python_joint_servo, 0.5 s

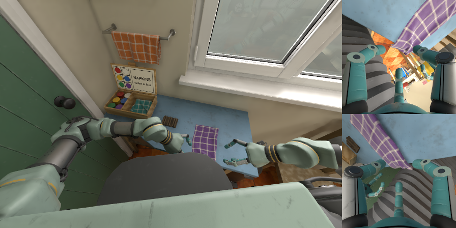R joints -1 101 -53 137 -101 11 23, 249 -302 77, 27 57 -78, -95 4 -30, 63, tips 0 -39 147, 34 20 147, -34 20 147. L joints 60 20 -90 123 -137 69 45, 290 -105 72, -13 -60 -79, 82 -51 25, 64, tips 0 40 146, 34 -20 147, -35 -20 146. Torso joints 375. Base. Head -6 52. Camera 99 -10 623, 61 -6 -79, -10 -100 0
right.servo_j([-0.022, 1.769, -0.925, 2.391, -1.765, 0.184, 0.410])
right.gripper.move(0.063)
right.move_thumb(0.000, -0.039, 0.147)
right.move_index(0.034, 0.020, 0.147)
right.move_middle(-0.034, 0.020, 0.147)
left.servo_j([1.049, 0.357, -1.569, 2.150, -2.393, 1.196, 0.792])
left.gripper.move(0.064)
left.move_thumb(0.000, 0.040, 0.146)
left.move_index(0.034, -0.020, 0.147)
left.move_middle(-0.035, -0.020, 0.146)
torso.move(0.375)
base.move(0.000, 0.000, 0.000)
head.move(-0.100, 0.902)

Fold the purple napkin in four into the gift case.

right.servo_j([-0.378, 1.636, -0.865, 2.316, -1.864, -0.214, 0.472])
right.gripper.move(0.062)
left.servo_j([0.880, 0.420, -1.583, 2.015, -2.197, 0.849, 0.446])
